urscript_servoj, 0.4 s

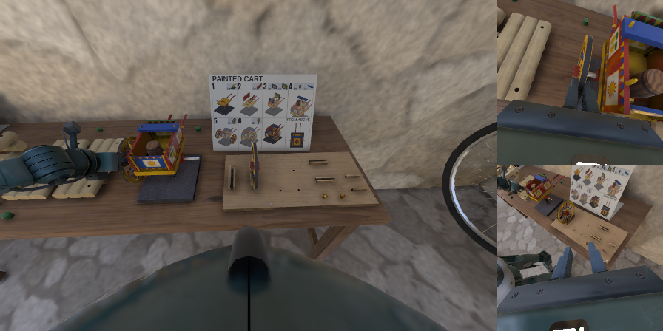R joints 67 120 -55 118 -34 64 -54, 325 -391 375, 50 58 -64, 76 -65 1, 30. L joints 74 83 -95 116 -143 41 62, 498 392 132, 71 2 -70, 4 -100 1, 9. Torso joints 415. Base. Head 0 48. Camera 108 0 545, 67 0 -74, 0 -100 0
servoj([1.1717, 2.0996, -0.9545, 2.0535, -0.5916, 1.1238, -0.9495]) # right
rq_move(185) # right
servoj([1.2846, 1.4417, -1.6569, 2.0211, -2.4913, 0.7116, 1.0878]) # left
rq_move(234) # left
set_torso([0.415])
set_base([0.000, 0.000, 0.0000])
set_head([0.0013, 0.8366])

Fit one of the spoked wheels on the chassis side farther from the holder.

servoj([1.2678, 1.4022, -1.6444, 2.0575, -2.5514, 0.7670, 1.1630]) # left
rq_move(255) # left
